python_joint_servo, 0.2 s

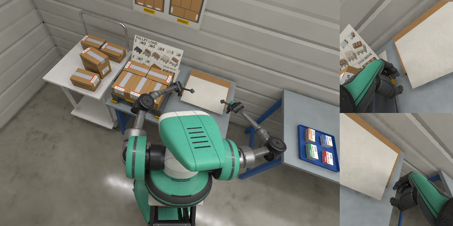R joints 75 80 -78 102 -131 55 -116, 551 -438 41, -1 1 -100, 90 -44 -1, 22, tips 15 28 124, 21 66 126, 4 65 125, -12 66 122, -28 68 109. L joints 105 0 -119 52 79 -40 52, 692 -61 44, 1 -1 -100, -97 26 -1, 28, tips 15 -25 124, 21 -68 125, 4 -68 126, -13 -69 122, -28 -70 109. Torso joints 165. Base. Camera -166 140 1160, 51 -9 -85, -1 -99 11
right.servo_j([1.305, 1.391, -1.354, 1.781, -2.292, 0.959, -2.032])
right.gripper.move(0.022)
right.move_thumb(0.015, 0.028, 0.124)
right.move_index(0.021, 0.066, 0.126)
right.move_middle(0.004, 0.065, 0.125)
right.move_ring(-0.012, 0.066, 0.122)
right.move_little(-0.028, 0.068, 0.109)
left.servo_j([1.827, -0.005, -2.071, 0.909, 1.378, -0.702, 0.911])
left.gripper.move(0.028)
left.move_thumb(0.015, -0.025, 0.124)
left.move_index(0.021, -0.068, 0.125)
left.move_middle(0.004, -0.068, 0.126)
left.move_ring(-0.013, -0.069, 0.122)
left.move_little(-0.028, -0.070, 0.109)
torso.move(0.165)
base.move(0.000, 0.000, 0.000)

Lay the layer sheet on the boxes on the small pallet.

right.servo_j([1.263, 1.360, -1.374, 1.742, -2.343, 0.909, -1.992])
left.servo_j([1.763, -0.034, -2.078, 0.842, 1.353, -0.676, 0.902])
